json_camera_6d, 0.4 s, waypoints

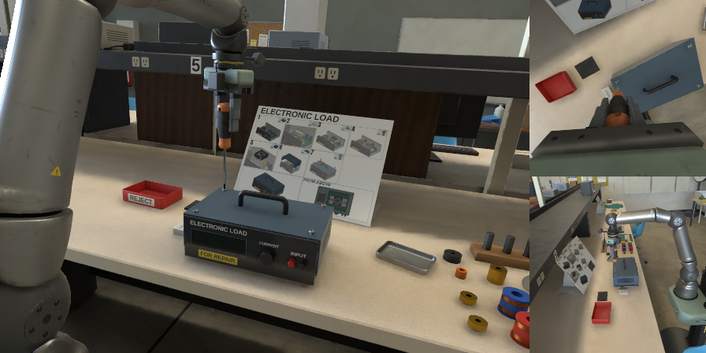R -85 -116 784, -6 95 31, 76 24 -61, 31. Base. Camera 388, 6 -95 -30
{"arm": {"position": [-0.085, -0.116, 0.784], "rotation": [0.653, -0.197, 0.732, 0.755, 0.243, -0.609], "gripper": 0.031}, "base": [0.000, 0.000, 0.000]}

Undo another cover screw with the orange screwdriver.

{"arm": {"position": [-0.087, -0.116, 0.787], "rotation": [-0.251, -0.309, 0.917, 0.966, -0.024, 0.256], "gripper": 0.022}, "base": [0.000, 0.000, 0.000]}
